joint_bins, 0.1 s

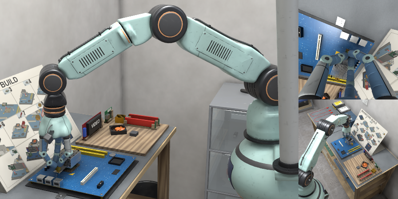R joints -28 48 66 -4 58 43, 547 300 66, 2 1 -100, 98 -21 2, 5, tips 0 -8 145, 12 1 147, -4 11 146. Torso joints 283. Base. Camera 3 1193 605, 27 -91 -32, -96 -28 0

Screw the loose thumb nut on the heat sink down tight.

128 123 131 128 130 128 28 128 127 128 128 129 128 127 127 128 128 128 128 128
